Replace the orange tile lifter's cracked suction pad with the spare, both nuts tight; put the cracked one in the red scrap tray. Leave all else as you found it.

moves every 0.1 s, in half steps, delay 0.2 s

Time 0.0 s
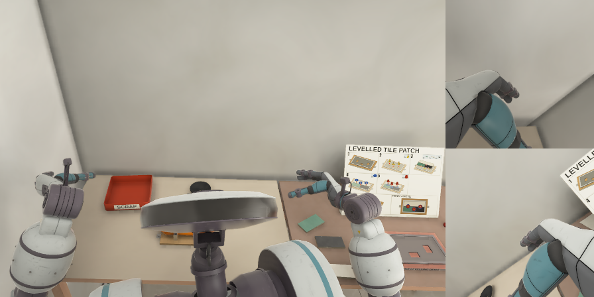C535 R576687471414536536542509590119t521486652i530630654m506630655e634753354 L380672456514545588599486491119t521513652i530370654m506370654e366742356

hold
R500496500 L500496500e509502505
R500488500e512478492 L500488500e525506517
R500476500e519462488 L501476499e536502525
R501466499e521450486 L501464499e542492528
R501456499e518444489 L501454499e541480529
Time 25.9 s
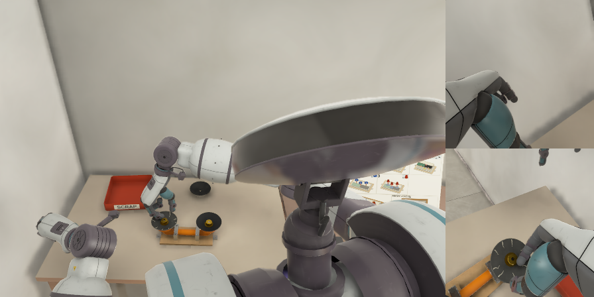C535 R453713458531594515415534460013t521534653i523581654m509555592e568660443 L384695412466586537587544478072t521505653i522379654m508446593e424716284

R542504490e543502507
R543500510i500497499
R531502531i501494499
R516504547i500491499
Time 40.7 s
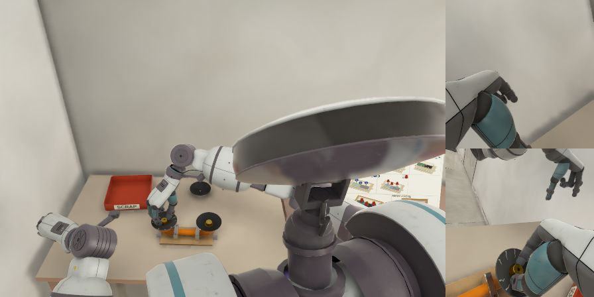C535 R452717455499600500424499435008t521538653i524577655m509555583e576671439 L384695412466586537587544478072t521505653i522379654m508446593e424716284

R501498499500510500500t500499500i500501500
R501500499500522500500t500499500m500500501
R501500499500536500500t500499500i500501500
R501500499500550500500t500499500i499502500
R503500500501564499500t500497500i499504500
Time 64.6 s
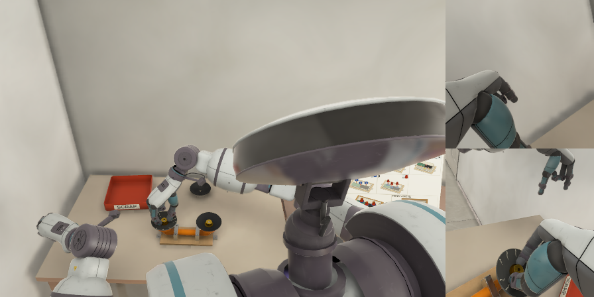C535 R452717455499600501420500441007t525538653i524577655m509555579e577671439 L384695412466586537587544478072t521505653i522379654m508446593e424716284

Rt494510497m500500499
R499500499500498500500
hold
hold
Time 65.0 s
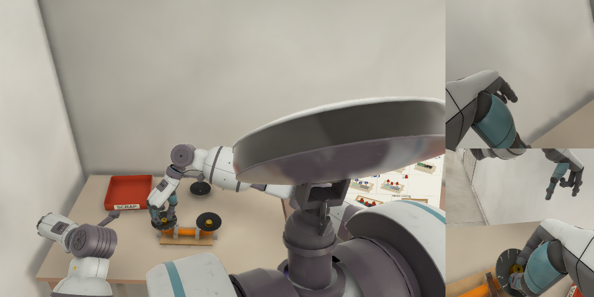C535 R452717455499600500424500436007t525538653i524577655m509555579e576671439 L384695412466586537587544478072t521505653i522379654m508446593e424716284

R499500501499502499500t494509497
R500500500499508499500t498504499i501496499
R500500500500518500500t500499500i500501500e519500503
R500500500500530500500
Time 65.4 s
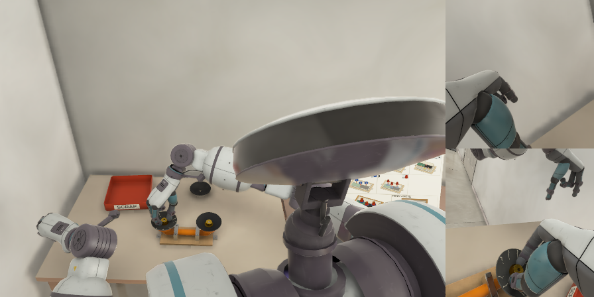C535 R452717455500600500423500436007t524538653i524577655m509555578e576671439 L384695412466586537587544478072t521505653i522379654m508446593e424716284

R500500500500546500500
R501500499500560500500t500499500i500501500
R503500497503572500500t500498500i499502500e549532482
R503500497503580500500t500497500i499503500
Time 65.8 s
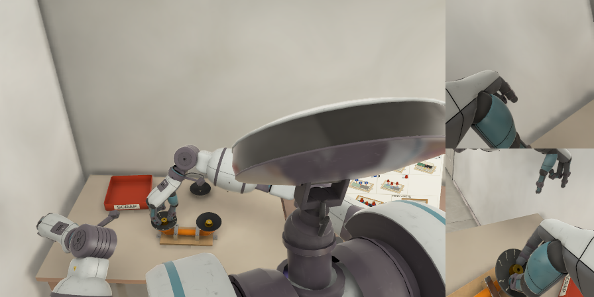C535 R452717455500600500409500458010t524536653i524578655m509555578e584673439 L384695412466586537587544477072t521505653i522379654m508446593e424716284

R500502497501584501500
R500500500501586501500m500500502
R501502499501588501500t500499500m500499503
R501500499503592500500
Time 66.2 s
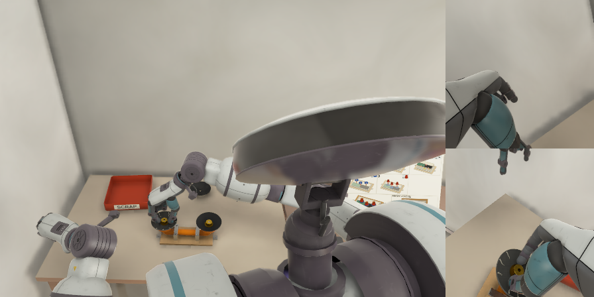C535 R453717455500600500401500514014t524534653i523581655m509555578e591680434 L384695412466586537587544477072t521505653i522379654m508446593e424716284

R501500499503596500500
R499500499503596500500
R499500499504588498500t499500500i500501500m500500503
R500500500503574497500e435524476
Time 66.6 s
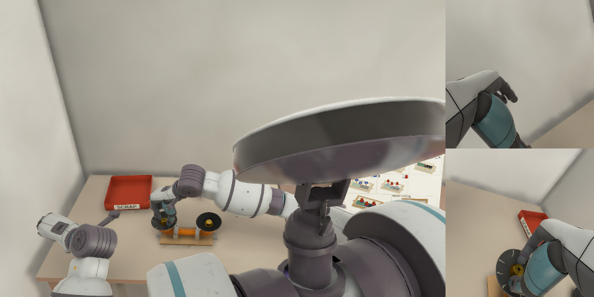C535 R453717455499600499430500571014t524534653i523581655m509554581e585689427 L384695412466586537587544478072t521505653i522379654m508446593e424716284

R500500500503558497500t498500500m500497505
R500500500503544497500m500498505
R501502499503530497500m500498505
R501500499501516499500m500500503
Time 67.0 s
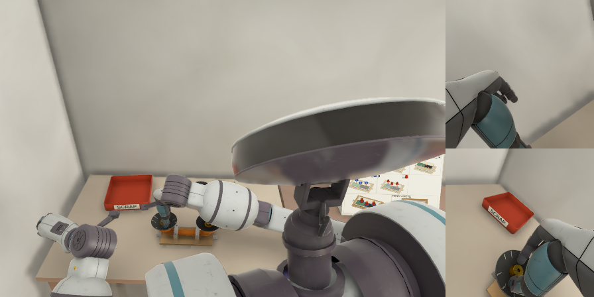C535 R453717455498600499472500596013t522534653i523583655m509552586e574694423 L384695412466586537587544478072t521505653i522379654m508446593e424716284

Rm500501502
Rm500501502
R500500500500500497500
Rm500501502
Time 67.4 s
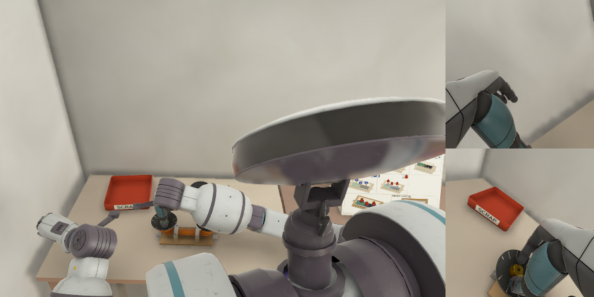C535 R453717455499600500482500598013t522533653i523583655m509552590e571695422 L384695412466586537587544478072t521505653i522379654m508446593e424716284

hold
Rt499502500i500498500m500502502
R500502503500496500500t499505500i500495500
R500502503500490500500
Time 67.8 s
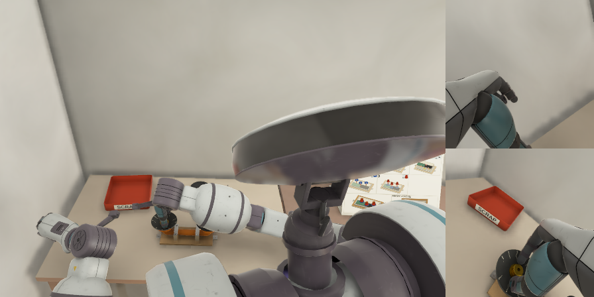C535 R453717454500600500482500598014t522534653i523583655m509553592e571694422 L384695412466586537587544478072t521505653i522379654m508446593e424716284

R500502500500480500500t500505500i501495500
R500502500500470500500t500499500i500498500
R500502500499454501500t500504499i500496499m500500499e548482522
R500502500499436501500t501508498i501493498m500500496
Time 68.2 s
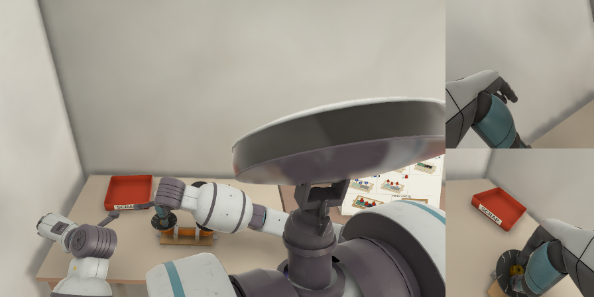C535 R453717455500600500472500596009t521537654i523578655m509554593e574694423 L384695412466586537587544477072t521505653i522379654m508446593e424716284

R500502500499418501500t501506498i501495498
R500502500499406501500t500506498i501494498m500500496
R500502500496402502500t498507498i501493498m500500496
R500500503496404502500t497507498i501492498m500500496e537446537
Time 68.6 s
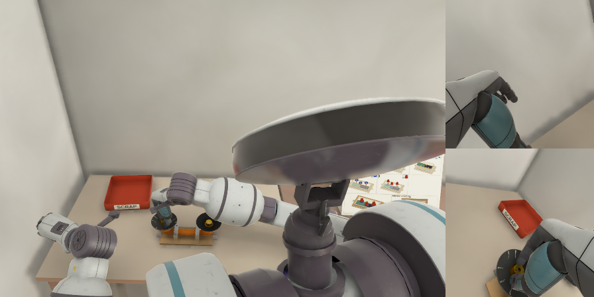C535 R453717455501600501430500572007t524538653i523577655m509555589e586687429 L384695412466586537587544477072t521505653i522379654m508446593e424716284

R499500501496408502500t497508498i501491498m500500496
R500500503496410502500
R499500504496412502500t496509498m500500496
R500498506496414502500
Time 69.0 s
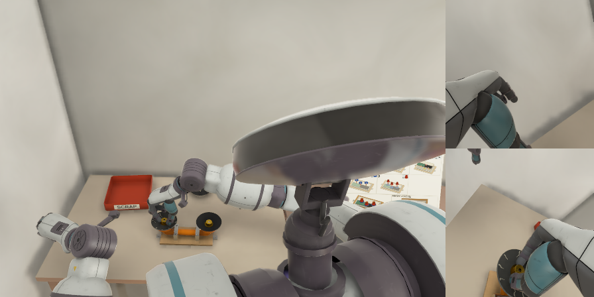C535 R453717454501600501401500513007t525539653i524576654m509555584e590677436 L384695412466586537587544478072t521505653i522379654m508446593e424716284

R499498504496420502500t495509497i502491497m500500496
R497498503497432500500
R496498502499448499500
R497498500499462499500
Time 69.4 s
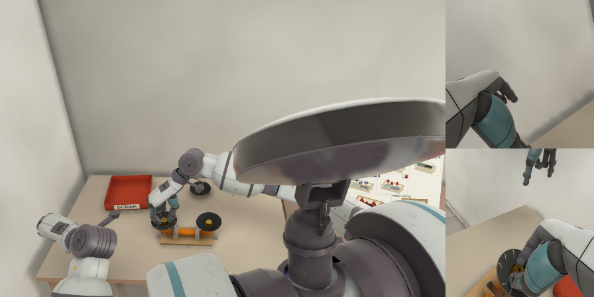C535 R453717455499600501410499456007t524539653i524577655m509555580e582672439 L384695412466586537587544478072t521505653i522379654m508446593e424716284

R500498500499474499500
R500498500499486499500t496509498m500501499
hold
hold
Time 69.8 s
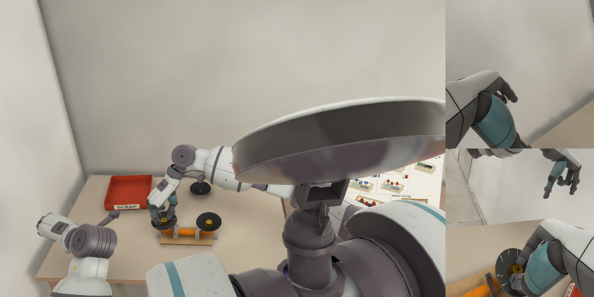C535 R452717455499600500423500436007t522539653i524578654m509555579e576670439 L384695412466586537587544478072t521505653i522379654m508446593e424716284

hold
R500500497500502500500t500504499i501494499
R503500497500508500500t500501500i500499500
R503500497500518500500t500499500i500501500
R501500499500530500500
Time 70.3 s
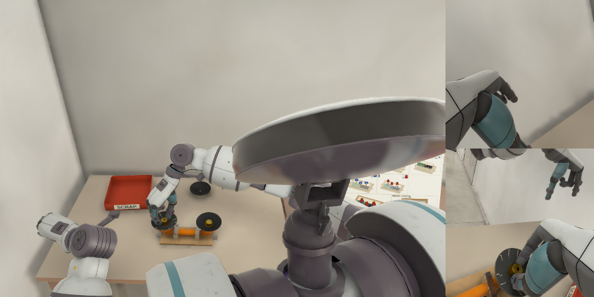C535 R452717455500600500423500436007t521539653i524577655m509556578e576670439 L384695412466586537587544477072t521505653i522379654m508446593e424716284

R501500499500546500500t501499500i500501500
R501502499500560500500i500501500
R503502497501572501500t501498500i500502500e553528486
R501500499501582501500
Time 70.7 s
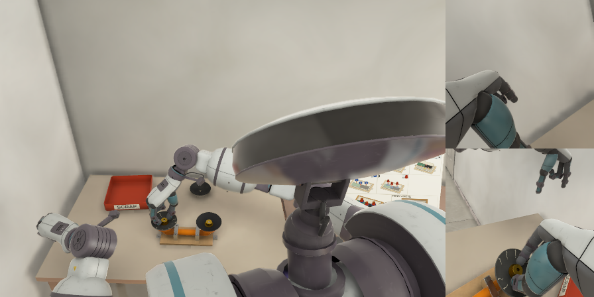C535 R452717455500600500409500458010t520537653i524579655m509556578e584673438 L384695412466586537587544477072t521505653i522379654m508446593e424716284

R501500499501586501500
R500498500501586501500
R500500497501588501500t500499500i499501500m500499506
R499500499503594500500m500498509
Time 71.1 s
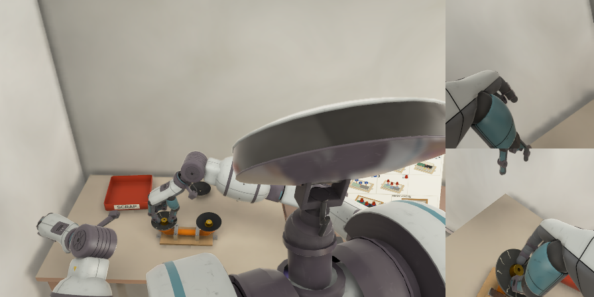C535 R453717455500600499401500513013t521535653i524581655m509556578e591679435 L384695412466586537587544477072t521505653i522379654m508446593e424716284

R500500500503598500500i499502500m500498509
R500498500504596501500t501499500i500501500m499500506
R500498500504588498500m499501506
R500498500504574498500m500500503
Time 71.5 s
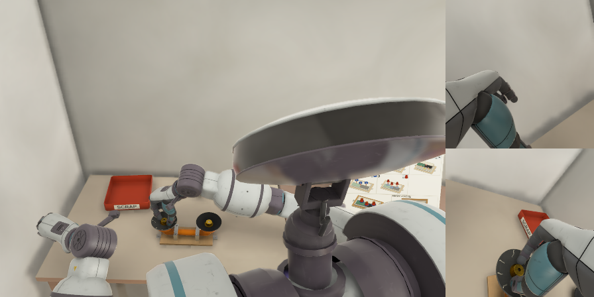C535 R453717455499600498430501571013t521534653i523582655m509553588e585689428 L384695412466586537587544478072t521505653i522379654m508446593e424716284

R500500500504558498500m500500503
R500502500503544497500e456508486
R500500500503532497500
R500498500501516499500
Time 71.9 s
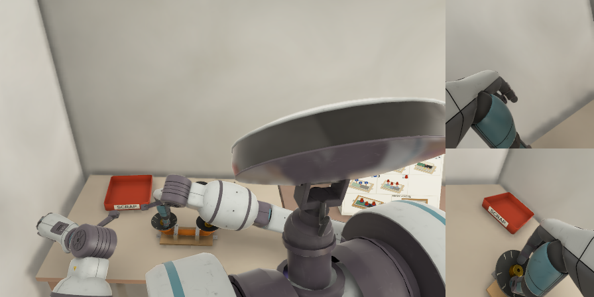C535 R453717455499600500471500596014t521534653i523583655m509554592e574694423 L384695412466586537587544478072t521505653i522379654m508446593e424716284

hold
hold
hold
R500502500500498500500t500503500i500497500
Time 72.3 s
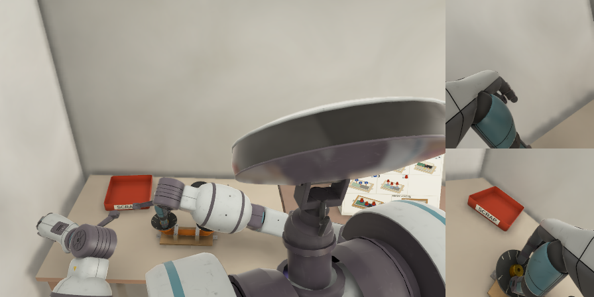C535 R453717455499600500481500598014t521534653i523582655m508554593e571694422 L384695412466586537587544478072t521505653i522379654m508446593e424716284

R500502500500492500500t500504500i500496500
R500502500500482500500t500504500i500496500
R499500501500470500500t500504500i501496500
R501500501500454500500t500499500i501496500
R501500501500438500500t500501500i500499500e558476526
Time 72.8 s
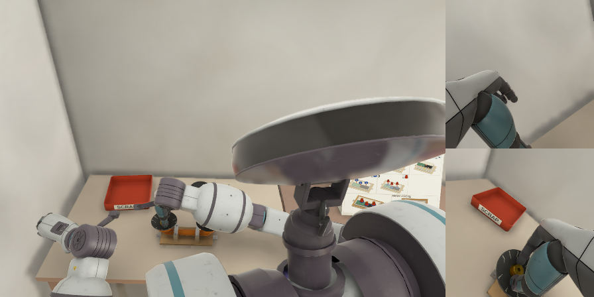C535 R453717455500600500473500596009t522537653i523579655m508554593e574693423 L384695412466586537587544478072t521505653i522379654m508446593e424716284

R500502500499420501500t500505499i500496499m500500498
R500502500497408500500t500510497i501492497m500499496
R500502500496402502500i501490497
R499500501496404502500t500510497i502489497m500500496e540448537
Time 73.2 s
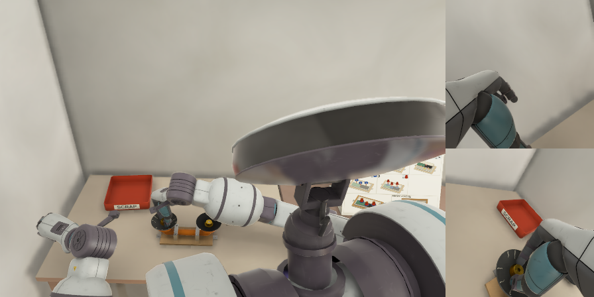C535 R453717455501600501431500573008t522537653i523578655m508554592e586687429 L384695412466586537587544477072t521505653i522379654m508446593e424716284

R499500501496408502500m500500496
R499500501496410502500t497509498m500500496
R500498503496412502500m500500496
R500498503496414502500
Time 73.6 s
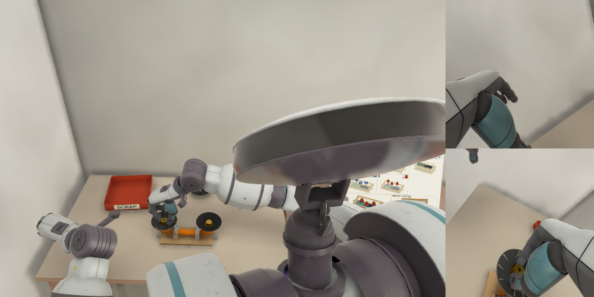C535 R453717455501600502401501515006t526539653i524576654m509554586e590677436 L384695412466586537587544478072t521505653i522379654m508446593e424716284

R499498504496418502500t494509497m500500496
R499498504496430502500
R499498504497446500500m500501497
R499498504499460499500
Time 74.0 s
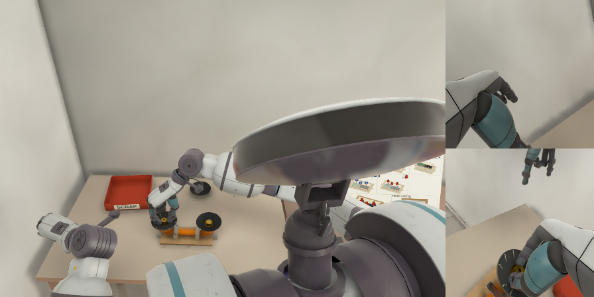C535 R453717454499600501410500457006t526539653i524576655m509554582e582672439 L384695412466586537587544478072t521505653i522379654m508446593e424716284

R499498501499472499500
Rt495509498m500501499
hold
R499498501500498500500
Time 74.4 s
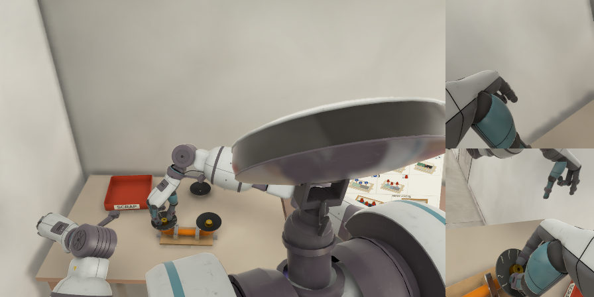C535 R452717455499600500423499436007t524539653i524577655m509555580e576671439 L384695412466586537587544478072t521505653i522379654m508446593e424716284

hold
hold
R500498500
R501494499
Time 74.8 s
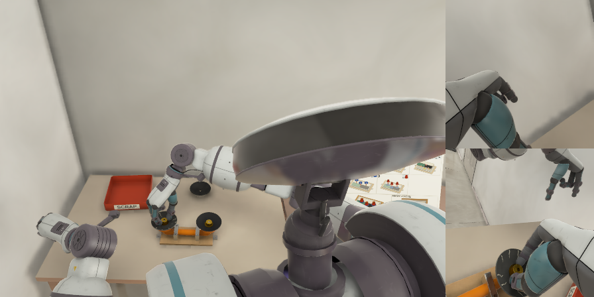C535 R452716455499600500424499435007t522539653i524577655m509555579e576670439 L384695412466586537587544478072t521505653i522379654m508446593e424716284

R501488499
R500486500
R500502500
Rt502506499
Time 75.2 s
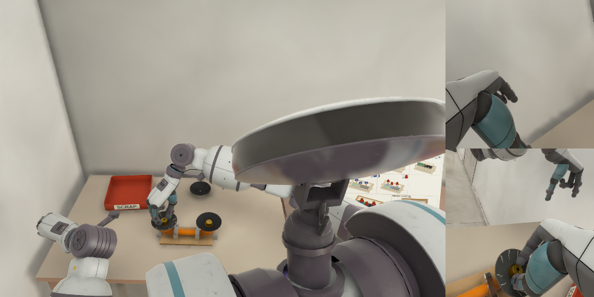C535 R452716455499600500424499435006t519540653i524577655m509555579e576670440 L384695412466586537587544477072t521505653i522379654m508446593e424716284

Rt503502500i500497500
Rt503503499m500500501
Rt504505499i501495499
Rt503506499i501495499m500501500
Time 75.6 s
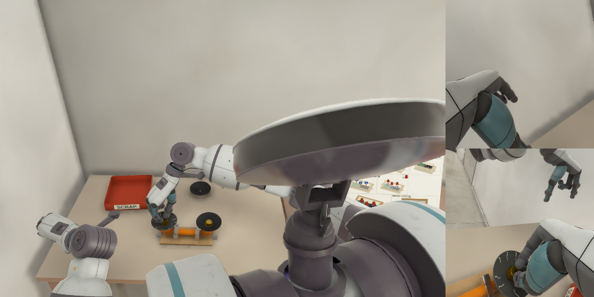C535 R452714455499600500424499435000t519545652i525571653m509555579e576670439 L384695412466586537587544478072t521505653i522379654m508446593e424716284

R506518500500502497500t502504500i500496499m500500501
R507528498500506497500t502496501i500503500m500499505
R508532500500514497500t502489502i499510501m500496508
R508532500499524499500t502486502i498512501m500499506
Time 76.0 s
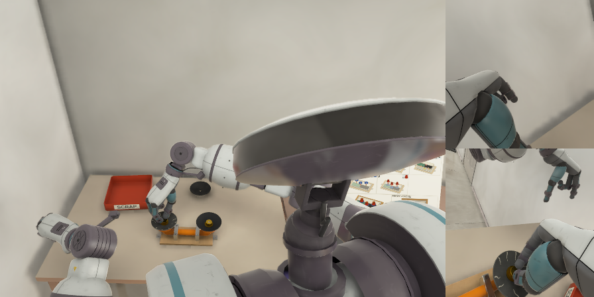C535 R452714455499600500423499436000t520547651i524570654m509556580e576670439 L384695412466586537587544478072t521505653i522379654m508446593e424716284

R507530498499538499500t503483503i498512502m500500504
R506530500499552499500t503481504m500500503
R506530500500566500500t504479504i500502500m500500503e556538481
R507528501500578500500t505477505i500499500m500500503e554544477
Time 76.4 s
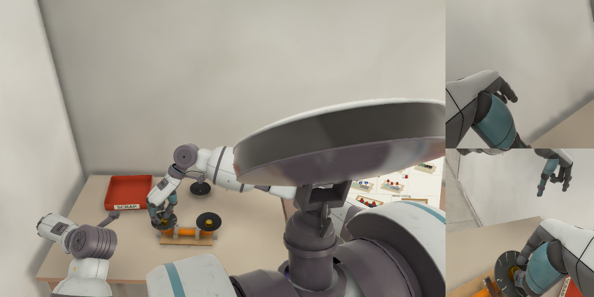C535 R452715454500600501412500453002t519546650i523583655m509554588e582672439 L384695412466586537587544478072t521505653i522379654m508446593e424716284

R508528500500584500500t505475505m500500503e547546473
R508528500500586500500t505474505m500501502
R504514498500588503500t502490502m500501502
R505514494500592503500
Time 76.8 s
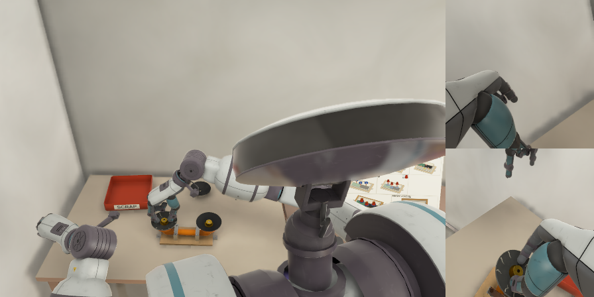C535 R453717455501600500400501506015t521532653i523582655m509553592e590679435 L384695412466586537587544477072t521505653i522379654m508446593e424716284

R504514493501596501500
R503512494503596500500t506490502i499502500
R501512493503594500500t507490502i500502500e440548461
R501512493503584500500e438536467
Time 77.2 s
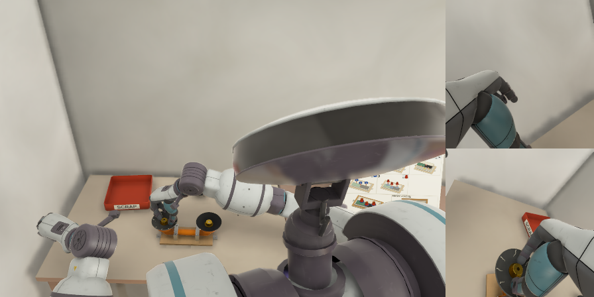C535 R454717456500600499424500565014t518533653i523581655m509554593e586689428 L385695412466586537587544477072t521505653i522379654m508446593e424716284

R500510494501568499500t506491502
R498510493501550499500t507491502i499503500
R498510493503538497500
R500510494503524497500
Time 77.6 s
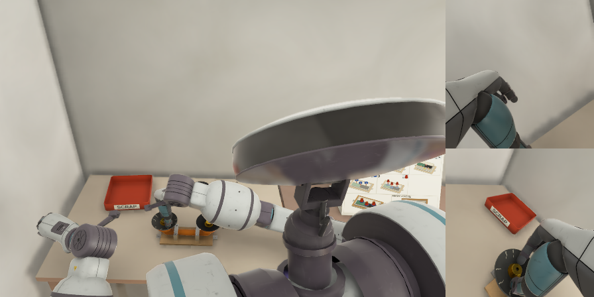C535 R454717455499600499468501595015t521533653i523581654m509554593e575695422 L384695412466586537587544478072t521505653i522379654m508446593e424716284

Ri499503501
Rt502502500i500499500m500500499
Rt501508498i501495499m500500496
R497512494500502500500t501511497i501492498
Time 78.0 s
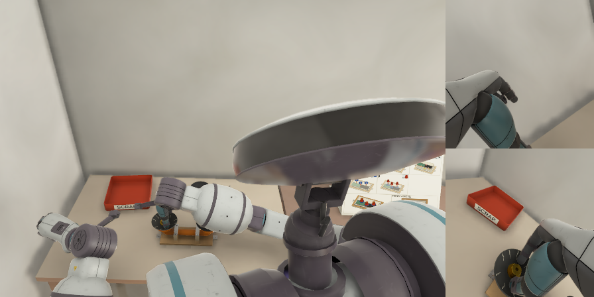C535 R454717455500600500481500598016t521532654i523582654m509554593e572696421 L384695412466586537587544478072t521505653i522379654m508446593e424716284

R494510497500500500500t502510498i501492499m500500496
R491506495500496500500t500503500i500498500m500500496
R491506495500486500500t501502500m500500496
R493506496500474500500m500500496
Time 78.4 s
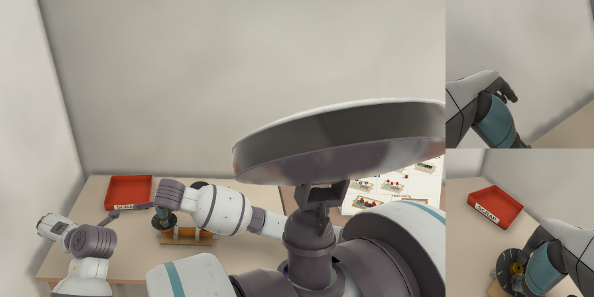C535 R454718455500600500481500598008t521538652i523578654m509554588e571696421 L384695412466586537587544478072t521505653i522379654m508446593e424716284

R496506499500460500500t502501500e539486517
R497506497497444500500t502503499i501496499m500500499
R499506499497426500500
R499508499497410500500e569464534
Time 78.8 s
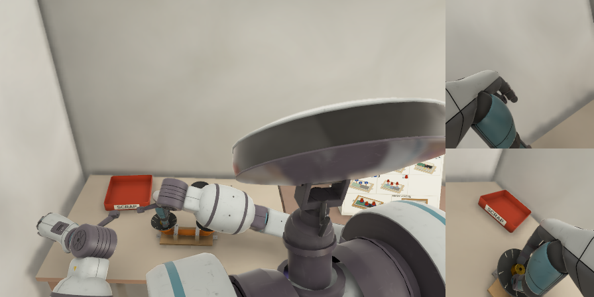C535 R453717454500600501461499592008t521538652i523579654m509554584e578693424 L384695412466586537587544478072t521505653i522379654m508446593e424716284

R499508499496404502500e564454537
R500508500496402502500i500497500
R499506501496404502500t500504500
R499506501496408502500i500498500
